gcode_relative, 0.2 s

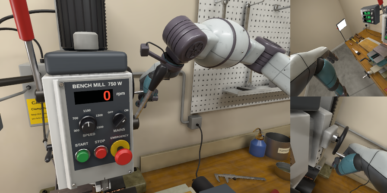R 522 -638 400, 13 0 -99, 0 -100 0, 0, tips 47 78 128, 30 52 79, 8 50 80. L 598 -71 559, 0 0 -100, -100 0 0, 119, tips 21 13 152, 30 -130 154, 6 -130 154. Camera 720 -130 599, -34 -90 -27, -94 35 0

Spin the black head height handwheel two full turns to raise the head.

T1 G91 G1 X0.5 Y-13.8 Z29.3
